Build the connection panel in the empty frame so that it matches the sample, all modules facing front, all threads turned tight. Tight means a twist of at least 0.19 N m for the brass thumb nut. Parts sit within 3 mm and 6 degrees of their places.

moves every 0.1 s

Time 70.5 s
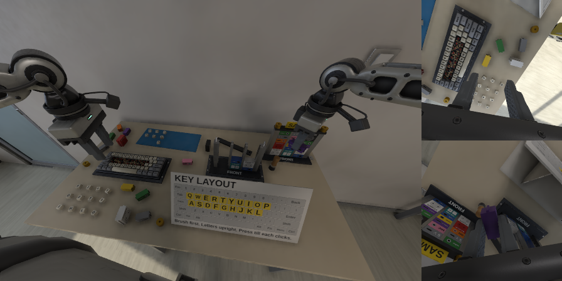C545 R567580330500600500433499426021e607516271 L424575317501600500510500401044e375529265 E514545

R447490527501470500500
R448501526500472500500
R452511524500471500500
R465520518501475500500
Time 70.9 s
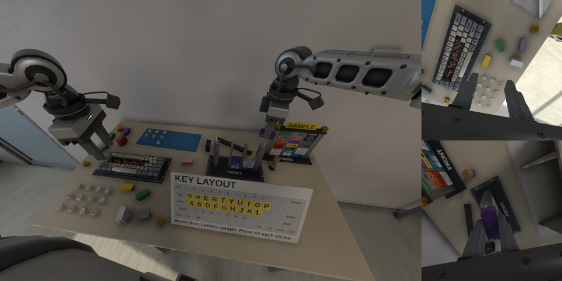C545 R545580341500600499471499404021e589518285 L424575317501600500510500401044e375529265 E514545

R484527509501484500500
R498528502501492500500
R501523499
R501514500
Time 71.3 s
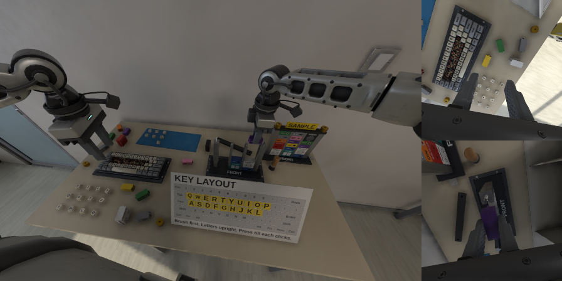C545 R541590343500600500487500401021e585524288 L424575317501600500510500401044e374529265 E514545

R500506500
hold
hold
hold
R500503500500500501500
